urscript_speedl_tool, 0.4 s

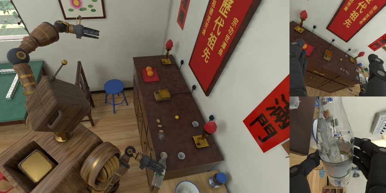R 158 1124 307, 87 14 -47, 4 -97 -22, 56, tips 0 -39 145, 23 34 146, 0 35 146, -23 35 146. L -310 605 1068, 96 24 11, 23 -52 -82, 126, tips 0 76 145, 23 -74 147, 0 -74 147, -23 -74 147. Camera 1191, 4 77 64, 100 -5 0

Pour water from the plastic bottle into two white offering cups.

speedl(in_tool([-0.004, 0.001, 0.000, 0.00, 0.00, 0.00]), a=5) # right
rq_move(171) # right
set_thumb([0.000, 0.000, 0.000]) # right
set_index([0.000, 0.000, 0.000]) # right
set_middle([0.000, 0.000, 0.000]) # right
set_ring([0.000, 0.000, 0.000]) # right
speedl(in_tool([0.000, 0.001, 0.001, 0.00, 0.00, 0.00]), a=5) # left
rq_move(0) # left
set_thumb([0.000, 0.000, 0.000]) # left
set_index([0.000, 0.000, 0.000]) # left
set_middle([0.000, 0.000, 0.000]) # left
set_ring([0.000, 0.000, 0.000]) # left
